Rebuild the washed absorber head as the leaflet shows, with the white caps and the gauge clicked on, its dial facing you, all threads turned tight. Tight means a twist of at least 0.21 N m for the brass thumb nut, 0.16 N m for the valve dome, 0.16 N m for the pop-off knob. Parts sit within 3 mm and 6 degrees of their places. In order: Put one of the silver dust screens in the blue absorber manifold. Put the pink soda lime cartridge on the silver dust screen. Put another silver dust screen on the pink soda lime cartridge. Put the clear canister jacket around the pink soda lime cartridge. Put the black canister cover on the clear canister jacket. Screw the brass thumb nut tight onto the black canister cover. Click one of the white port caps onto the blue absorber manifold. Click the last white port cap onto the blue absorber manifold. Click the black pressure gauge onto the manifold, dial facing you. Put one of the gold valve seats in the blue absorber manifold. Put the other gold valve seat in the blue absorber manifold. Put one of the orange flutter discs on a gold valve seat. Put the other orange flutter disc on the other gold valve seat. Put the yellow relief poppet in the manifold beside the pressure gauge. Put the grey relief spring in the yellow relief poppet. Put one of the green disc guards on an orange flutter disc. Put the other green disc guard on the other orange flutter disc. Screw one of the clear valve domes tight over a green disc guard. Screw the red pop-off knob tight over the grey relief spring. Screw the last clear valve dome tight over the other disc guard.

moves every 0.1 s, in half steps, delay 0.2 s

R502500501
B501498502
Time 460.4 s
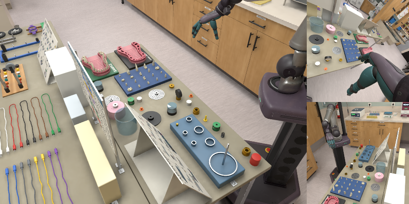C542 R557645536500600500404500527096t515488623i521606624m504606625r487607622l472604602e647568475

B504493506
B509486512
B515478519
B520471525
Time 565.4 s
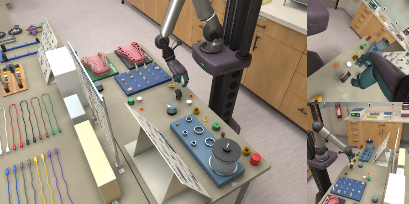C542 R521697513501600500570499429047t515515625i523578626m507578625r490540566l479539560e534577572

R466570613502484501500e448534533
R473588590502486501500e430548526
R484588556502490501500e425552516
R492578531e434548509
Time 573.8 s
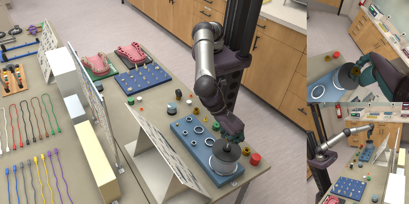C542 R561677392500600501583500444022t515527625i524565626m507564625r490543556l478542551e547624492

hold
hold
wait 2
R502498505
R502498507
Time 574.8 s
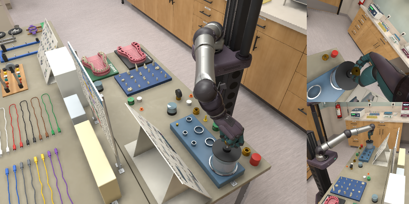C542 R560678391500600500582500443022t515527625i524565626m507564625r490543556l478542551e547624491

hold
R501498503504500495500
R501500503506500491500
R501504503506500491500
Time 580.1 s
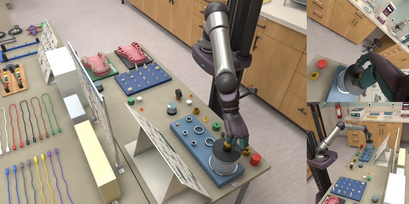C542 R565683396500600500527500404039t515520624i523573625m507575626r490541564l478540558e557599505

R423500476m498493499r500499501
R426502475m497489498r500499501
R457500466m498491498
R496500449i499493500m500499500
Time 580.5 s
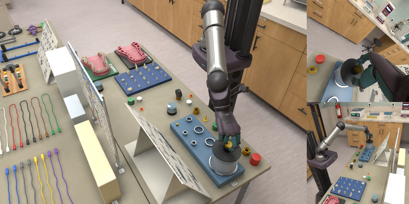C542 R556683393500600500528500404041t515520624i524579626m506573625r490541566l479539559e553602503

R530498445i500497500m501502501
R547500458i500499500
R550498498i500501500
R557498531
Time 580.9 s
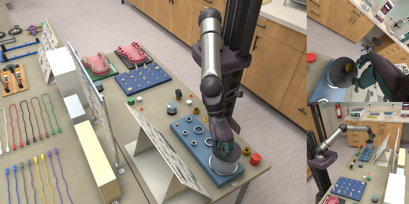C542 R557683386500600501527500404037t515520624i523572626m506573626r490540566l479540559e554609497

R567498533t503502501
R573498522t508503501
R551498529t510506501
R511498547t507509500
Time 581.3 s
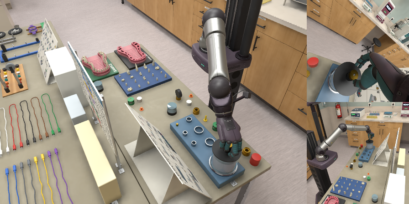C542 R565683389500600500528500404044t512514625i523573626m506573626r490540566l479540559e558605499

R476498561t501502500
R458496552t498500500
R447498520
R436500488t498499500
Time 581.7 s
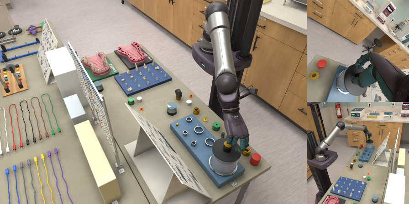C542 R566683395500600500527500404036t517522625i523573626m506573626r490540566l479540559e557599504

R423502476
R426502475m498491498
R457500466i499496499m498492497
R496498449i499493499m499499499
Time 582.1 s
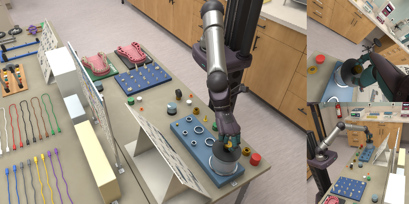C542 R556683393500600500528500404041t515521625i525579626m507574626r490540566l479540559e552602503

R530498445
R546500460i500499500m501502501
R552498499
R555498530i500501500
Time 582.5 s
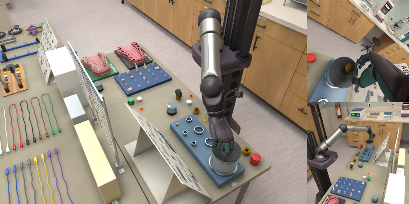C542 R556684386500600501527500404037t515521625i524573625m506572625r490540566l479540559e554610497

R567498533
R571498521t509502500
R551498529t511506499
R511498547t508509499
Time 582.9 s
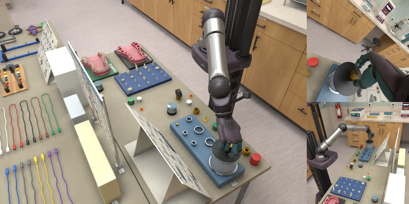C542 R563684389500600500527500404044t509514625i524573625m507573625r490540566l479540559e558605499

R476498561t501502500
R459496555t498500500
R447498520t497499500
R438500489t498499500
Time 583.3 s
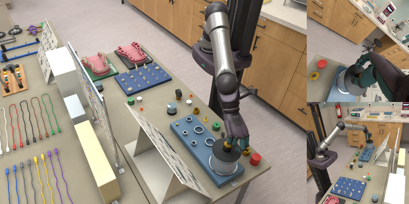C542 R566683395500600500527500404037t518521624i524573625m507573625r490540566l479540559e557599504

R423502476m498494499
R426502475m497490498
R458500464m499492498
R496498449i498492500m500499500
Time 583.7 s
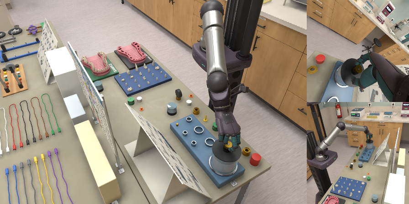C542 R558683394500600500528500404042t515521624i525579626m506575626r490540566l479540559e551602503

R531498443i500497500
R546500460m500502501
R550498498i500501500
R555498530i500501500
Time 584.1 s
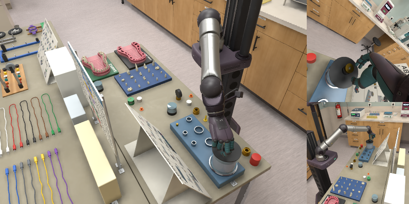C542 R556684386500600501527500404037t515520624i524572625m506572625r490540566l479540559e553610497

R567496533
R573498522t508503501
R550498531t510507501
R513498548t507509500e507460531
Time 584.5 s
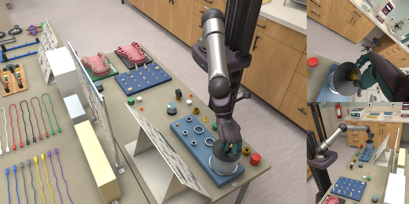C542 R565684389500600500527500404044t511514625i524573625m506573626r490540566l479540559e557605499

R476498561t501502500
R458496552t498499500
R445498519
R435500490
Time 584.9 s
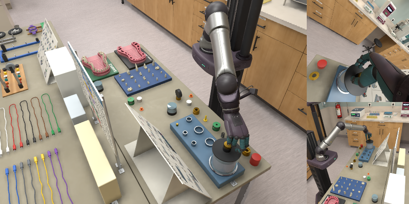C542 R565683396500600500527500404038t516521625i524573625m506574626r490540566l479540559e557599504

R423502476
R428502476m498490498
R458500464m499492498
R496498449i498492499m500498499
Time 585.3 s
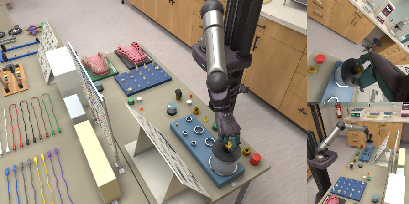C542 R556684393500600500528500404041t515520625i525579626m506574626r490540566l479540559e552602503

R530498445i499497499m501501500
R544500459i500499500m501502501
R541498505i500501501
R530498544m500501500
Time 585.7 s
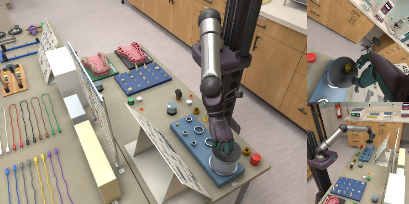C542 R556684386500600501527500404037t515520625i523572625m506572625r490540566l479540559e554610497

R520498553
R515498538t505501500
Rt504501499
Rt501500499
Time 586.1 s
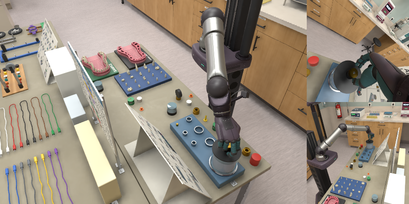C542 R560684391500600500527500404039t514520625i523573626m506573625r490540566l479540559e555604501

hold
Rt499500500
R506498500
R518498492
R536498486
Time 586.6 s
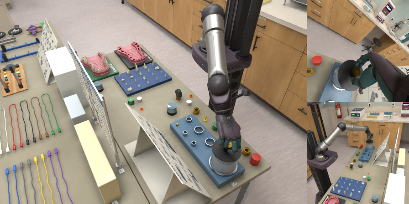C542 R561684392500600500527500404038t515520624i523573626m506573625r490540566l479540559e555603501

R554498483
R548498499
R521498534t500502500
R488498558
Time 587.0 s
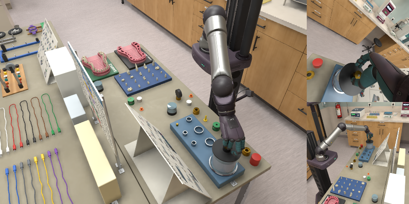C542 R566684389500600500527500404039t515519624i523573626m506573625r490540566l479540559e559605499

R468496560
R454498536
R442498501
R430500481
